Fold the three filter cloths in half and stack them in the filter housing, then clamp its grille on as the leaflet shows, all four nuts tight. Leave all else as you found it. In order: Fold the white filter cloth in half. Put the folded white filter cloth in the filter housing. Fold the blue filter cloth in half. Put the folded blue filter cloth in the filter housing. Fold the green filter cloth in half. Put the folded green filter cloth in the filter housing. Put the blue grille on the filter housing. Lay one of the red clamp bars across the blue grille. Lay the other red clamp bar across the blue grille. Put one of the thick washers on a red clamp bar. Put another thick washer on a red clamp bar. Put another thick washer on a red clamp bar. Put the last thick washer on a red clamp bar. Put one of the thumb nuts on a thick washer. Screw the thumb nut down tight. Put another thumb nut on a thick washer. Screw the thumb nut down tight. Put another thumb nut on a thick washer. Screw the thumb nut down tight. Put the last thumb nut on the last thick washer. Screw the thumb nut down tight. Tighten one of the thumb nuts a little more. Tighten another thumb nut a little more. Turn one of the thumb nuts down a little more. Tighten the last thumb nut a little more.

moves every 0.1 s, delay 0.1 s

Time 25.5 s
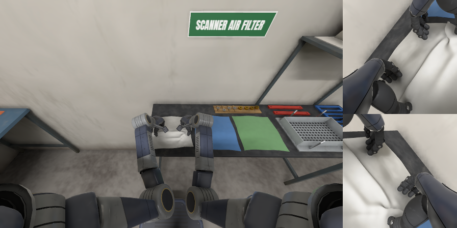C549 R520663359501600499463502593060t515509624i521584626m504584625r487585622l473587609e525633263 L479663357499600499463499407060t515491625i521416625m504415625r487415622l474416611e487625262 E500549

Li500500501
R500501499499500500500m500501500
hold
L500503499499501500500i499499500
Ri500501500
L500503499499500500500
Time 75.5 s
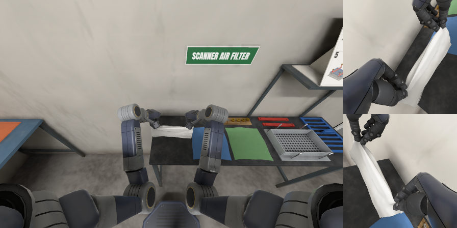C549 R523644351500600500450500587000t513539626i520552626m505552627r487547622l472549609e525632265 L476644351500600500450500414000t516464625i521451625m504451625r487453621l472451609e468633266 E500549

Le477505502
hold
hold
L500500498
hold
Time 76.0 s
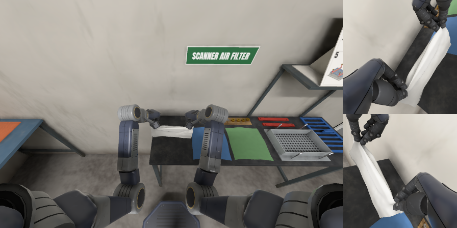C549 R523644351500600500450500587000t513539626i520552626m505552627r487547622l472549609e525632265 L476644351500600500450500414000t516464625i521451625m504451625r487453621l472451609e462635266 E500549

hold
hold
hold
hold
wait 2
B500496500
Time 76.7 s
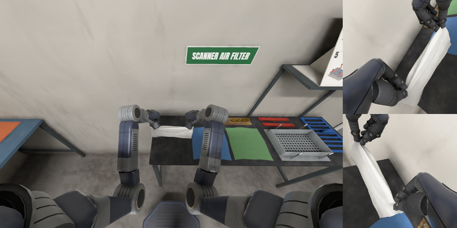C549 R523644351500600500450500587000t513539626i520552626m505552627r487547622l472549609e525632265 L476644351501600500450500413000t516464625i521451625m504451625r487453621l472451609e462635266 E500549

B500491500
B500486500
B501482500
B501477500
B501472499
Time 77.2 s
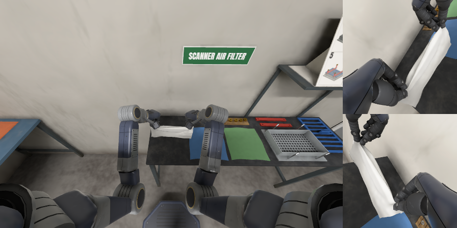C549 R524644351500600500450500587000t513539626i520552626m505552627r487547622l472549609e526632266 L476644351501600500450500413000t516464625i521451625m504451625r487453621l472451609e462635266 E500549

B500467499
B501463500
B501459500
B501455500
B501451500
